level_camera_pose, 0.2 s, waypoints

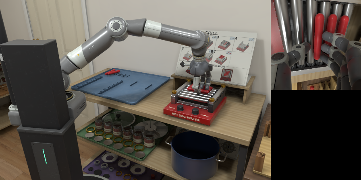R 327 503 1178, 13 97 19, 54 -23 81, 24, tips 0 -25 176, 30 23 178, 0 23 178, -30 23 178. Base. Camera 620, -2 39 92, 100 5 0
R582626544513597519554477581024t500500500i500500500m500500500r500500500 B500500500

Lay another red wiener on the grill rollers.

R582626544513597519554477581027t500499500i500501500m500501500r500501500
